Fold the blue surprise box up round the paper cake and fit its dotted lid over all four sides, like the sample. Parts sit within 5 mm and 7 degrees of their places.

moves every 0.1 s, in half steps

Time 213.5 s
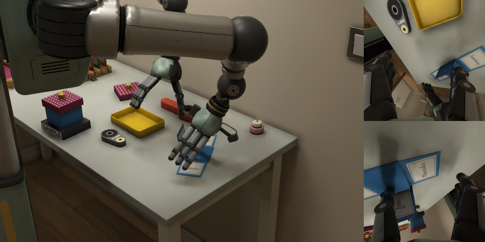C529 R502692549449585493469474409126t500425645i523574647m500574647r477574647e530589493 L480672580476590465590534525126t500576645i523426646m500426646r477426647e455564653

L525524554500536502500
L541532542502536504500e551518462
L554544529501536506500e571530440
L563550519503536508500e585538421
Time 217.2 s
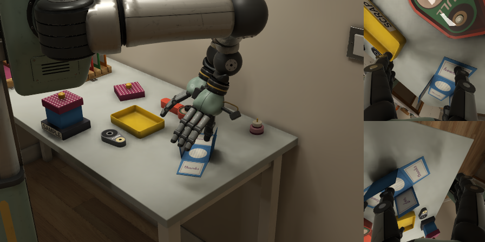C529 R507680548461590483447463424126t500424645i523574647m500574647r477574647e530577497 L500692594455588483589542480126t500576645i523426646m500426646r477426647e478579629

R471506508502534500500
R473506510502532500500
R473506510500532500500
R473504514500534500500
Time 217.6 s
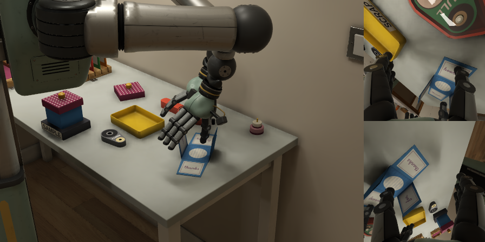C529 R501682550458591493429463440126t500424645i523574647m500574647r477574647e531583490 L500692594455588483589542480126t500576645i523426646m500426646r477426647e478579629

R475504514500532500500
R475508510500532500500
R477510510502530500500
R482514504502526500500 L498504500504500502500
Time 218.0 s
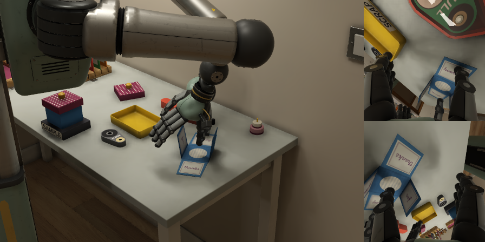C529 R495684553458591504417463459126t500424645i523574647m500574647r477574647e531588484 L500692594455588483589542480126t500576645i523426646m500426646r477426647e478579629

R485524493500516500500 L496504496514502499500
R488536481500506500500 L495506492526506496500
R491536485 L495506490531508495500
R493530491e496514500 L494506496531508495500
